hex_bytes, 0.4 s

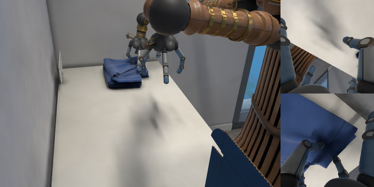R -15 671 1608, -13 99 -1, 99 13 5, 31, tips 0 -25 179, 145 0 158, 0 26 179, -146 0 157. L 103 502 1112, 0 100 0, -100 0 -6, 140, tips 0 80 179, 146 0 157, 0 -79 179, -144 0 159. Base. Camera 740, 0 49 87, 100 -1 0

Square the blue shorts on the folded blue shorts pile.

8007B3808800800800E628007FD7F78008008008037A280080080080080080080080080080048F800800800800800800800800800800800800800800800
